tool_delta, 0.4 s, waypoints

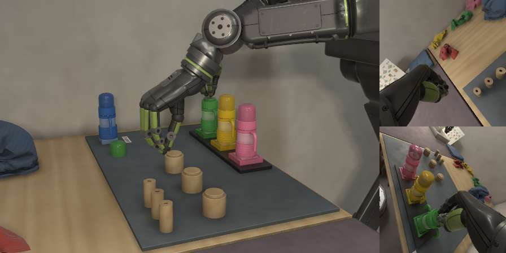R 69 303 1437, -2 100 -2, -49 -3 -87, 8, tips 15 36 124, 21 57 125, 4 60 125, -13 54 121, -28 55 109. L -48 253 757, 0 100 1, 98 0 19, 0, tips 15 -41 124, 21 -51 126, 4 -50 125, -13 -51 122, -28 -53 110. Base. Camera 470, 0 28 96, 100 1 0

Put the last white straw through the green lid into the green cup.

R500499505500500500492t500507498i500496498m500496498l500500500 L500500500t500496499i499503499m500501500r500500500l500500500 B500500500
